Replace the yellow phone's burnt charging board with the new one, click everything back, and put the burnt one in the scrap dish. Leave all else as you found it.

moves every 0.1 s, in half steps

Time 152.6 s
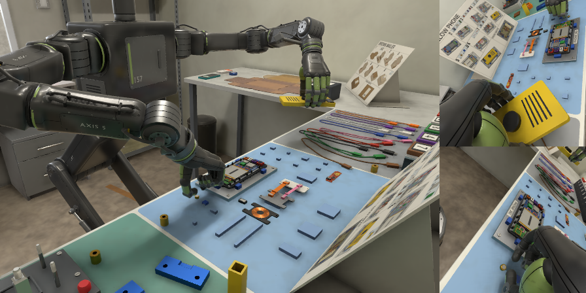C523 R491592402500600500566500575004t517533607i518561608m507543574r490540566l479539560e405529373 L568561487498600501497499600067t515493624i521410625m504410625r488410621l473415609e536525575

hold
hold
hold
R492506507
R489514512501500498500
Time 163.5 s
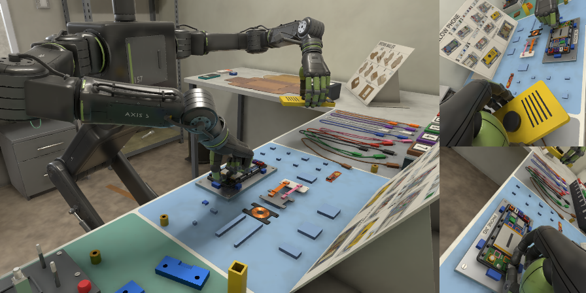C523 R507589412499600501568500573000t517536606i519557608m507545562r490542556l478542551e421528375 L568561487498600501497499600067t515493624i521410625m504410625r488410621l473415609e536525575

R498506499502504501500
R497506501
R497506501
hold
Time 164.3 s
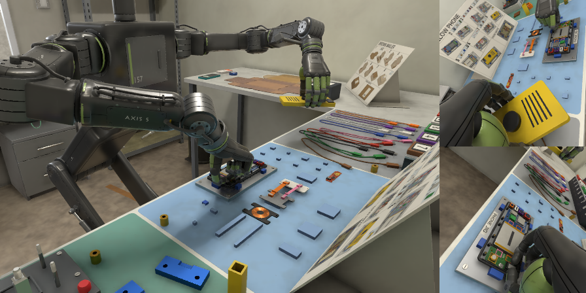C523 R507591412498600502569500572001t518535606i519557607m507545562r490543556l478542551e421529375 L568561487498600501497499600067t515493624i521410625m504410625r488410621l473415609e536525575

Rt500498500i500503500r500499500
hold
R499498502t500499500
Ri500501501
Ri500501501
hold
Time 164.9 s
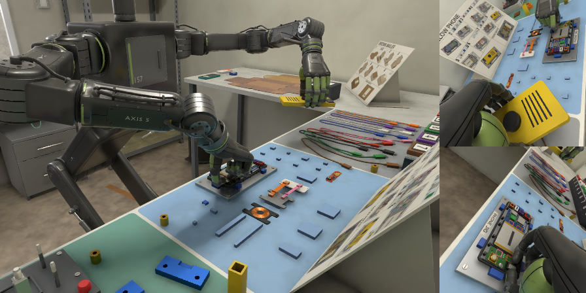C523 R507591412498600502569500572003t517534606i519558607m507545562r490542556l478542551e421529375 L568561487498600501497499600067t515493624i521410625m504410625r488410621l473415609e536525575

R497492501
R497486501
R500478500i500502500m500499502r500500502l500499501
R500472500m500499507r500499504l500498504
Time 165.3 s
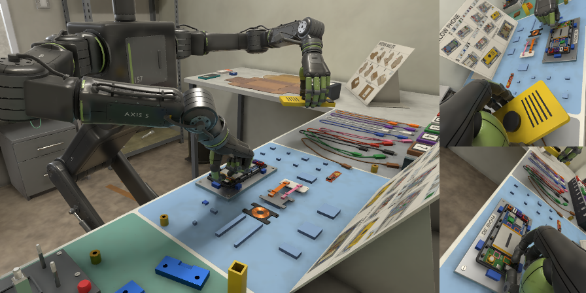C523 R507588412498600502569500572003t517534606i519560608m507544564r490542557l478541552e421528375 L568561487498600501497499600067t515493624i521410625m504410625r488410621l473415609e536525575

R497478501m500498507l501497504
R497490501i499500500m500499507r500499506l501499505
Rm500500505
Rr500500504l500500503
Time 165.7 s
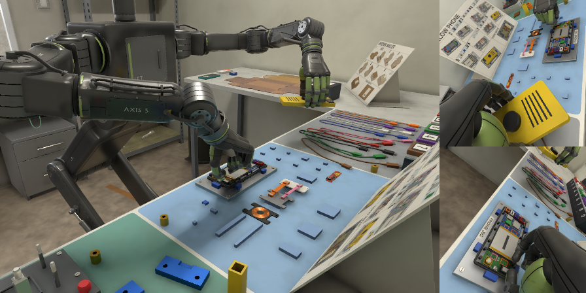C523 R507586412498600502569500572003t517534606i518561608m507543572r490540564l478540557e420527375 L568561487498600501497499600067t515493624i521410625m504410625r488410621l473415609e536525575

Rr500500502
R496492500m499500501r500500502l500500502
R495484497
R482484479498500499500m500500501l501500501
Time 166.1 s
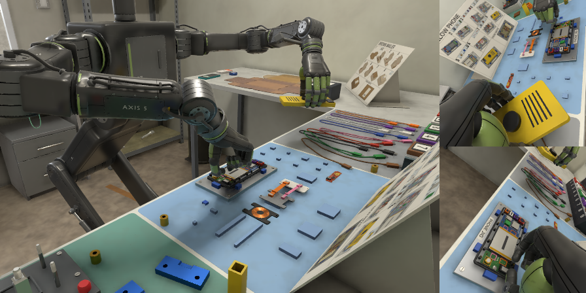C523 R506584411498600502569500572003t517534606i518561608m506543574r490541566l478539559e420526374 L568561487498600501497499600067t515493624i521410625m504410625r488410621l473415609e536525575

R465492453497498498500e458494493
R453508437499496497500e451500493
R451526436499496497500 Lt506438476i498537494r501510500
R465538455
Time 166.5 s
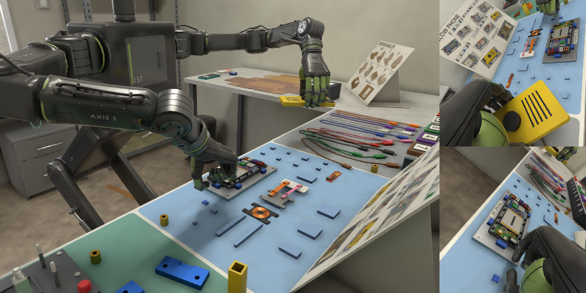C523 R497588398500600500568500574003t517534606i518561608m506543574r490541566l479539560e410527373 L568561487498600501497499600067t516493624i520410625m504410625r488410622l473415609e536525575

R485534482498498499500
R497522498
hold
hold
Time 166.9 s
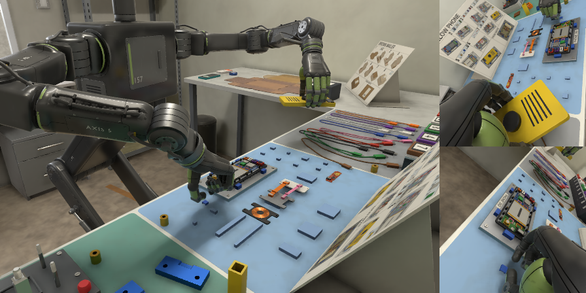C523 R496592397500600500567500574003t517534606i518561608m506543574r490541566l479539560e408529373 L568561487498600501497499600067t517493624i519410625m504410625r488410622l473415609e536525575

R497498501
Lt503438476
R496504503500504500500
R493510505500508500500
R491516504500508500500
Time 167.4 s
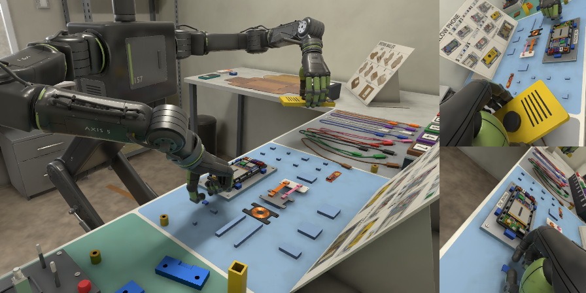C523 R496593397500600500569500572003t517534606i518561608m506543574r490541566l479539560e408529373 L568561487498600501497499600067t516493624i519410625m504410625r488410622l473415609e536525575

R496516503
R499510502
R500504500
hold
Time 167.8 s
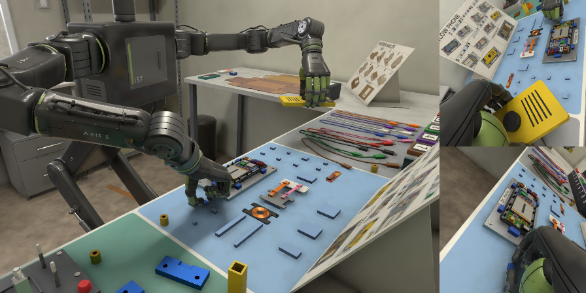C523 R495596398500600500571500571003t517534606i518561608m506543574r490541566l479539560e407530373 L568561487498600501497499600067t516493624i519410625m504410625r488410622l473415609e536525575

hold
Rt500502500i500498500
Rt500504500i500495500
hold
Ri501495500 Lt502438476
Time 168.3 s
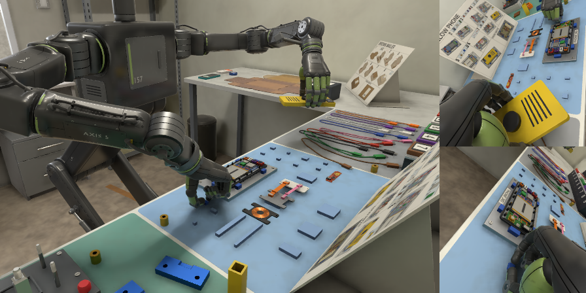C523 R495596398500600500571500571000t517536606i518558608m506543574r490541566l479539560e407530373 L568561487498600501497499600067t516493624i519410625m504410625r488410622l473415609e536525575

Rt500499499i500499499
Rt501501498i501497498m500500499r500500499l500500499
Rt501504497i501495497m500500497r500500497l500500497
Rt501505497
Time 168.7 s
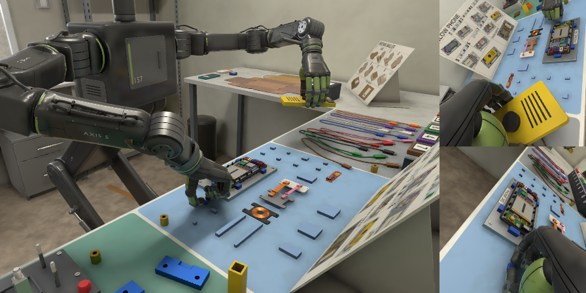C523 R495596398500600500571500571000t518535606i519556608m507543573r490541565l479539558e407530373 L568561487498600501497499600067t513493624i519410625m504410626r488409622l473415609e536525575

Rt500506497i501494497m500500497r500500497l501500497
R499492502m500500497r500500497
R499486502m500500497l501501498
R498472503m500500497r500500497l500500498
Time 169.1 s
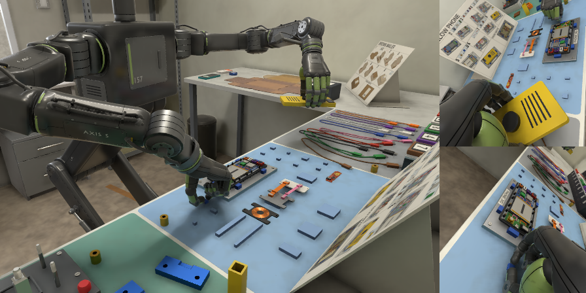C523 R495595398500600500570500571000t518535606i519556608m507543569r490540561l479540555e407530373 L568561487498600501497499600067t513493624i519410625m504410626r488409622l473415609e536525575

R501460507
R511452525500498500500m500500497r500501497l500500498
R525450550500494500500
R532468570502492501500m500500497r500501498l500501498e549482502
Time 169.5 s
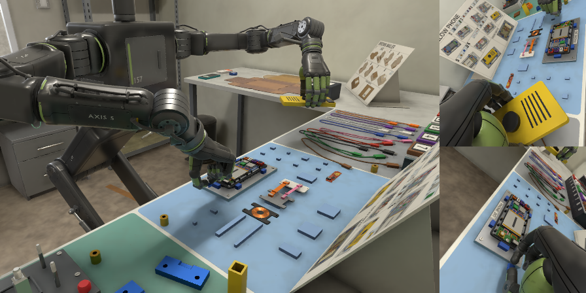C523 R498586403500600500569500572000t518535606i519556608m507543565r490541558l479540553e410527373 L568561487498600501497499600067t513493624i519410625m504410626r488409622l473415609e536525575

R534496574500492500500 Lt506438476i501537494m501521496
R523516554500494500500m500501498r499501499l500501499
R509522525
R501516507
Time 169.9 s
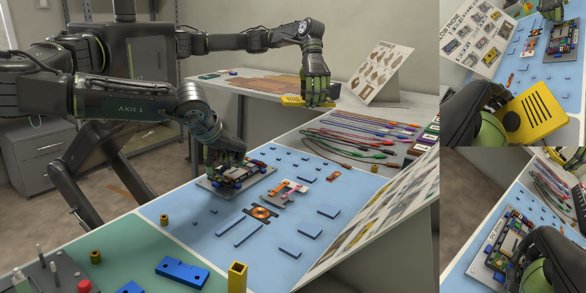C523 R503588414500600500566500575000t517535606i519556608m507544563r490542557l478541551e418527374 L568561487498600501497499600067t513493624i521410626m504410625r488409622l473415609e536525575

Rm500501500r500501499l500501499
hold
hold
R498504499500502500500
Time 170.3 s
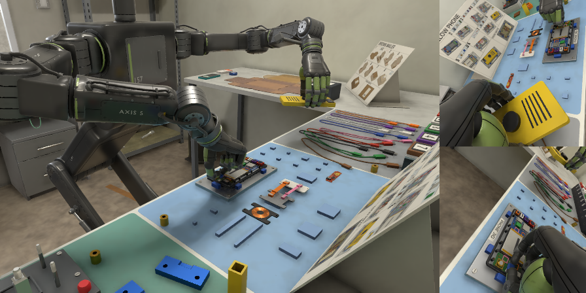C523 R503589414500600500566500575000t517535606i519556608m507545563r490543556l478542551e418527374 L568561487498600501497499600067t513493624i521411626m504410625r488409622l473415609e536525575

R499508497501506498500
R498508499 Lt507438476r500510500
R497506501
hold
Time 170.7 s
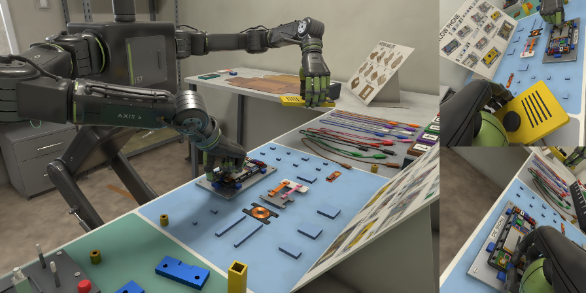C523 R503590414501600501568499573000t517535606i519556608m507545563r490543556l478542551e417528374 L568561487498600501497499600067t514493624i521410625m504410625r488409622l473415609e536525575

hold
R498508499t501508497i501492496l500500501
R498518499t502514493i502487492m500500501r500500501
R497526501t503518490i504484489
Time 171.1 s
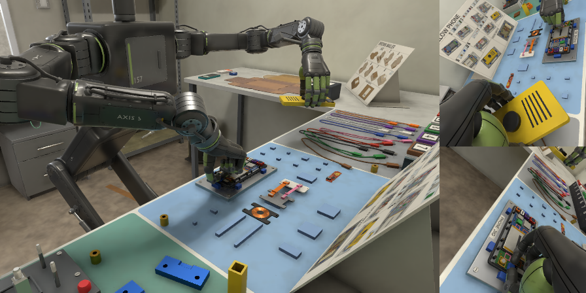C523 R504591414502600501568498573000t518535605i520556607m507545563r490543556l478542551e417529374 L568561487498600500497499600067t514493624i521410625m504410625r488409622l473415609e536525575

R497534501
R497538501i503483490m500500499r500500499
R498542499l501500499
R497538498
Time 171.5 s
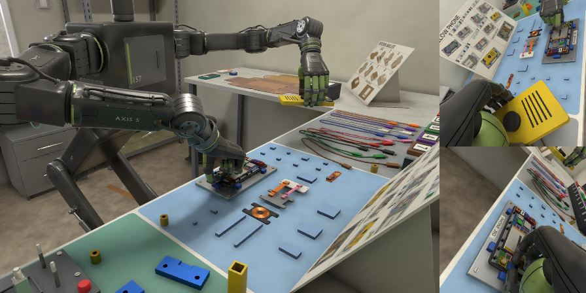C523 R504591414503600501568497573001t517535605i519556606m507545563r490543556l478542551e417530374 L567560488498600500497500600067t514493624i521410625m504410625r488409622l473415609e536525575

R497532498
R497518498
R498504499 Lt507438476
R498502499
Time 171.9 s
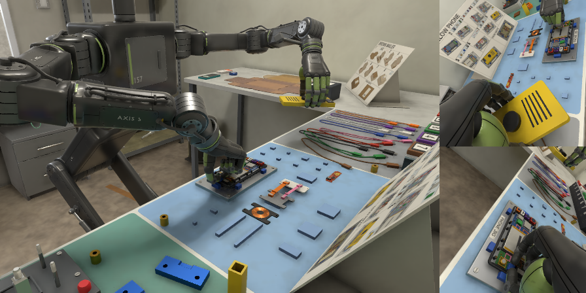C523 R504591414501600501568498574001t517535606i519556608m507545563r490543556l478542551e417529374 L568561487498600501497499600067t516493624i521410625m504410625r488410622l473415609e536525575

hold
hold
Rt502515492i503487492
Rt501505498i501495498
Rt500499500i500501500
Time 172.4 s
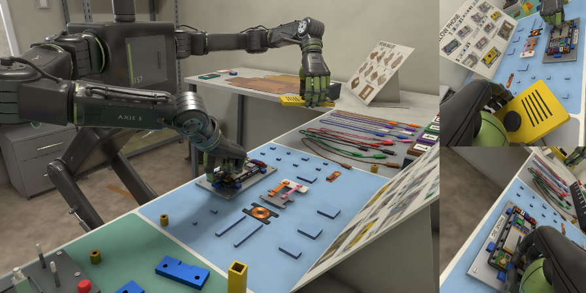C523 R504591414501600501568499573001t517535606i519556608m507545563r490543556l478542551e418529374 L568561487498600501497499600067t516493624i521410625m504410625r488410622l473415609e536525575

Rt500497500i500503500
hold
hold
Rt500501500
Ri499502501
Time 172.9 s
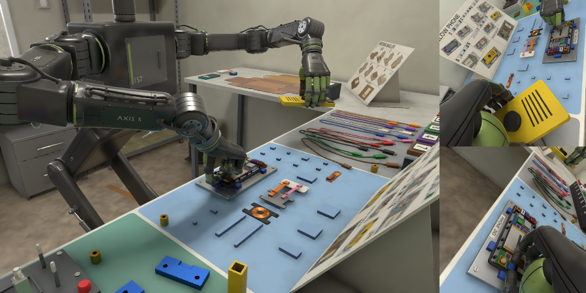C523 R504591414501600501568498573003t517533606i519557607m507545563r490543556l478542551e417529374 L568561487498600501497499600067t516493624i521410625m504410625r488410622l473415609e536525575

R497500501
R497494501
R499486502i499502502e504486500
R499476502i499503501m500500501r500500501l500500501
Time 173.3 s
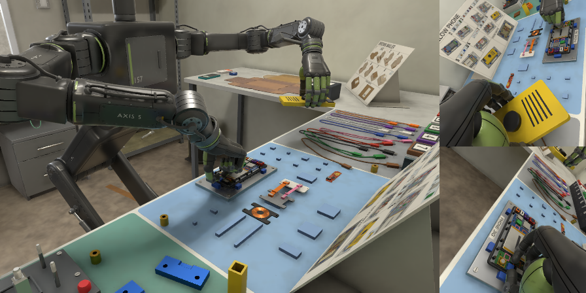C523 R504590414501600501568499573004t517534606i518559608m507545563r490543556l478542551e417528374 L568561487498600501497499600067t516493624i521410625m504410625r488410622l473415609e536525575

R499472502i500502500m500499505r500500503l500498504
R497482501i500501499m500499506r500499504l500499503
Rm500500506r500498506l501498505
Rm500500506r500500504l500500503 Lt504438476
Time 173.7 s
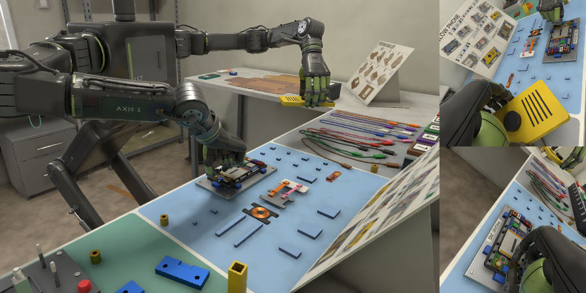C523 R503587414501600501568499573004t517534606i518561608m507544570r490541562l478540556e417526374 L568561487498600501497499600067t516493624i521410625m504410625r488410622l473415609e536525575

Rm500499505r500500504l500500503
R499496502t500494501i499506500r500500502l500500502
R499490502t499483502i498518500r500500502
R503482499t498482504i497518503r500500502
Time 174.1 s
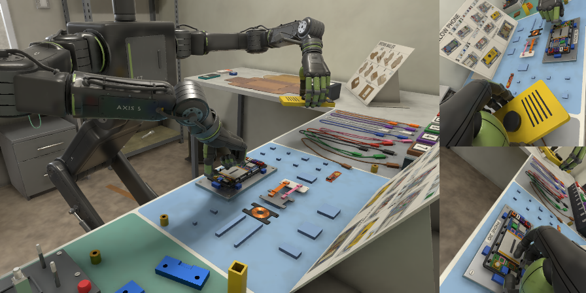C523 R504586414501600501568499573021t517522608i517573608m507543574r490541565l478540558e417526374 L568561487498600501497499600067t516493624i521410625m504410625r488410622l473415609e536525575

R523484497500498500500t498487502r500499501l501500501
R546490496500496500500r500499501
R570496493499496502500
R584498490499494502500m500500501l500499501
